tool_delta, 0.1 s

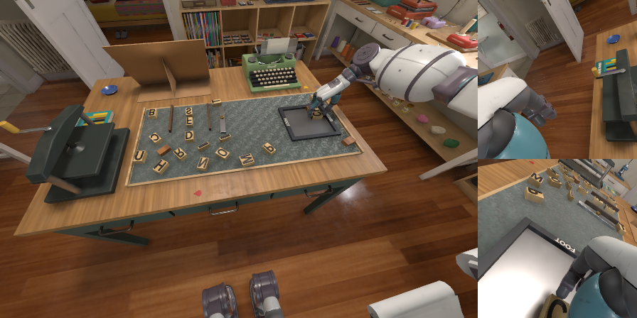R 378 522 602, 0 100 0, -99 0 -16, 33, tips 21 21 153, 22 94 155, 9 55 80. L -598 168 15, 0 100 0, 67 0 -75, 119, tips 22 14 152, 30 -130 154, 6 -130 154. Base. Camera 563, 0 84 54, 100 0 0

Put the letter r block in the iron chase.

R500500498500500500501t500500500i500500500m500498509 L500500500 B500500500
